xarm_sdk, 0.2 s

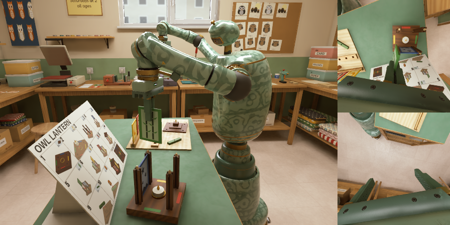R 504 -341 396, 1 2 -100, 82 57 2, 110. L 420 580 265, 0 -1 -100, 34 94 -1, 3. Base. Camera 289 1186 481, 11 -94 -31, -99 -11 0
right.set_servo_cartesian([504.4, -340.8, 395.9, 179.0, -0.5, 125.0])
right.set_gripper_position(850)
left.set_servo_cartesian([419.9, 579.9, 265.2, -179.6, 0.3, 160.3])
left.set_gripper_position(22)
base.move(0.0, 0.0, 0.0)

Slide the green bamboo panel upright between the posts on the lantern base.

right.set_servo_cartesian([504.5, -340.8, 395.9, 179.0, -0.5, 125.0])
left.set_servo_cartesian([403.3, 639.7, 273.7, -179.9, -0.1, 166.8])
left.set_gripper_position(0)
base.move(0.1, 0.0, 0.0)
